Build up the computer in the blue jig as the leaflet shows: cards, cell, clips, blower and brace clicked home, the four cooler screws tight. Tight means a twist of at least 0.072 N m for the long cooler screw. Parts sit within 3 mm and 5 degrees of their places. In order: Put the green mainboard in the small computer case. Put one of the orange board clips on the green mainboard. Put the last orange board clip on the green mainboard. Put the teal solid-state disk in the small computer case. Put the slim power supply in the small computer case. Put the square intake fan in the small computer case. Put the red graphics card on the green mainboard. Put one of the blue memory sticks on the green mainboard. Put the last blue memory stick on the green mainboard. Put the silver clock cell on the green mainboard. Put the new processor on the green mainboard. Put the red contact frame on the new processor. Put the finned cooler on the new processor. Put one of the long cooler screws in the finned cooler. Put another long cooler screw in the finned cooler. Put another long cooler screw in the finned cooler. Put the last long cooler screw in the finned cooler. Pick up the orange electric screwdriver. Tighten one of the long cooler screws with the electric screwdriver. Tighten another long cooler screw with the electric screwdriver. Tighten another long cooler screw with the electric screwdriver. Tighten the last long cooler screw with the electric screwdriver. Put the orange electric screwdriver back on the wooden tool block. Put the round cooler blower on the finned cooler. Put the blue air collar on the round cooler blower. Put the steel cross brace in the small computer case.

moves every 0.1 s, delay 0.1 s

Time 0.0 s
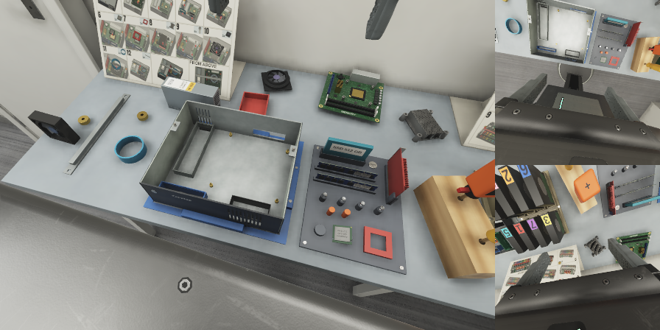C558 R626555320500600500405500532110e623482257 L511522300500600500595500469110e442456290 E518558

hold
R500498500 L500498500
R500492500e500493500 L500492500e500493500
R500485500e500484500 L500485500e500484501
R499478500e500478500 L500479499e500478500
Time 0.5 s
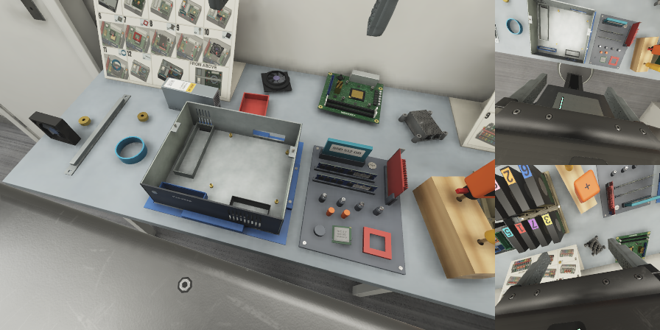C558 R626555320500600500405500532110e623483257 L511521300500600500595500469110e442457290 E518558

R499474499e498477500 L499474499e500477497
R500474500e498477500 L499474500e500478496
R500477500e499478500 L500477500e500479498
R500480500e500480500 L500480500e500480500
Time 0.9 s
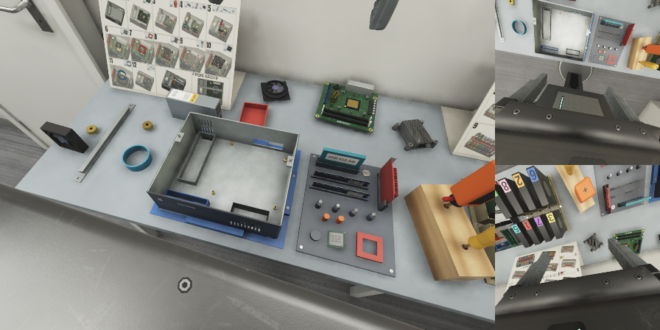C558 R626553320500600500405500531110e623483257 L511520300500600500595500469110e442457289 E518558

R500480500e501480500 L500480500e500480500
R500479500e500479500 L500479500e500479500
R500479499e500479500 L500479500e500479500
R500480499e500479500 L500480500e500479501
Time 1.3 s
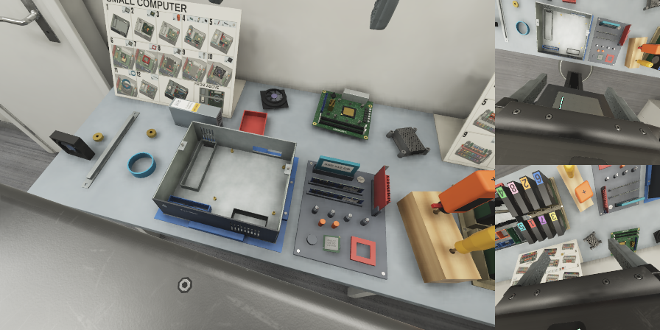C558 R626553320500600500405500531110e622481257 L511520300500600500595500469110e442455289 E518558

R500480500e501479500 L500480500e500479501
R500481500e502480500 L500482500e499480503
R500486500e503483500 L500486500e499482506
R500493500e502490500 Le499490505
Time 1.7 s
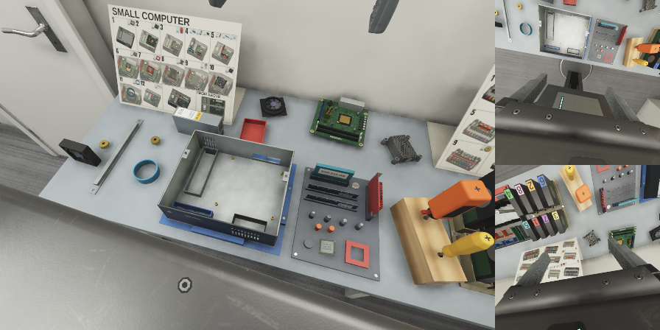C558 R626554320500600500405500532110e623483257 L511521300500600500595500469110e442457289 E518558

L500498500
hold
hold
hold
E499500
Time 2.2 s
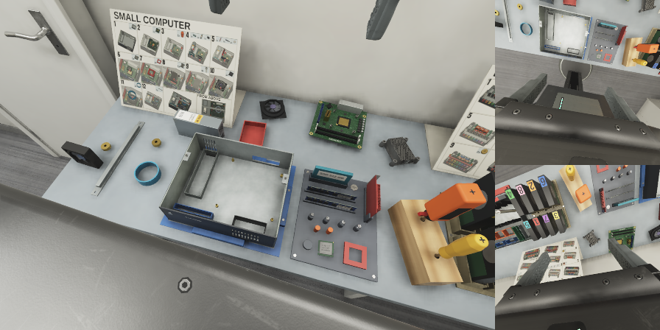C558 R626555320500600500405500532110e623482257 L511522300500600500595500469110e442456290 E518558

E486492
E460479
E434464
E422458
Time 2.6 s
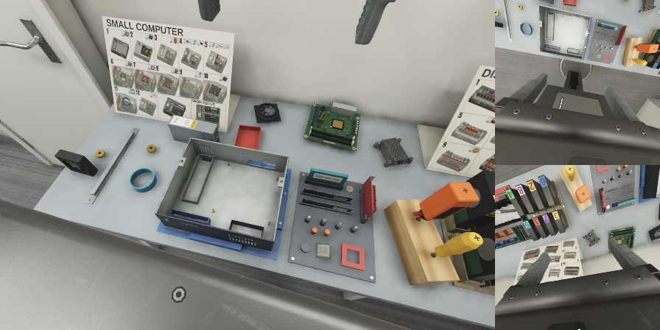C556 R621555326500600500404500526110e622483263 L507522300500600500597500474110e439456286 E515556

E433464
hold
hold
hold
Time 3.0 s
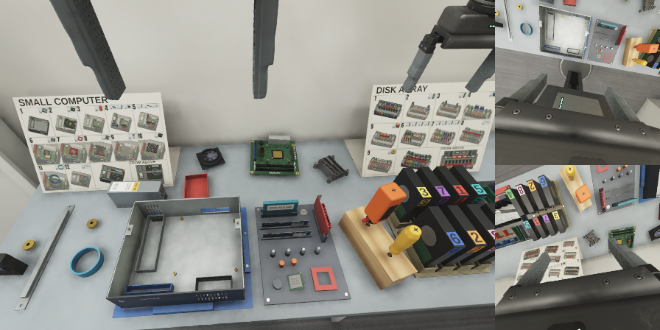C547 R589558354500600500400500497110e608485294 L487525296500600500600500503110e426459263 E498547

hold
hold
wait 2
R499501498500499500500 L497502500500499500500
R497503495500496500500 L494505501500496500500
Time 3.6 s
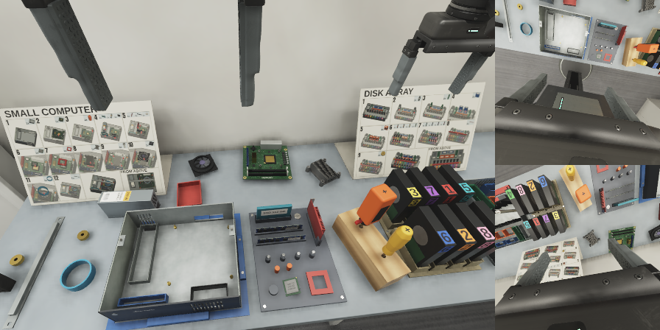C547 R587559355500600500400500495110e607486296 L486525296500600500600500505110e426459262 E497547

R494508488500491500500 L488513504500491500500
R490514481500486500500 L481521507500486500460
R487520473500480500500 L473529509500480500460
R484525467500475500500 L467535511500476500460
